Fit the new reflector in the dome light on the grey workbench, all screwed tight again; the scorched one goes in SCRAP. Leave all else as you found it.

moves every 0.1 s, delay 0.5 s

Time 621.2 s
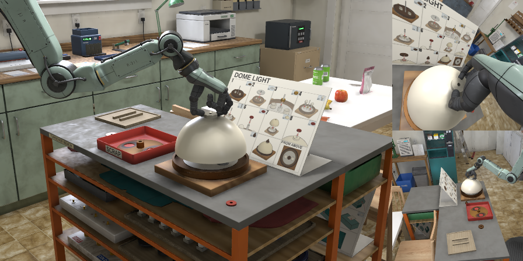C518 R511601598497600499600503508021t522529629i523583631m508554576r486551568e400567589

R500504500
R500502500500500500500
hold
R500499500
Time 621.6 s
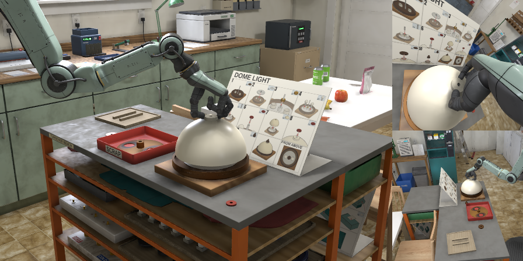C518 R511603599497600499600503508021t522529629i523583631m508554576r486551568e400568589

hold
hold
Rt500516494m500500499r500501500
hold
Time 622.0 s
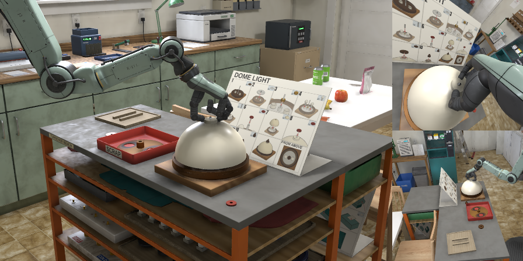C518 R511605599497600499600503508021t522529629i523583631m508554576r486551568e400568589

hold
hold
hold
R500500500
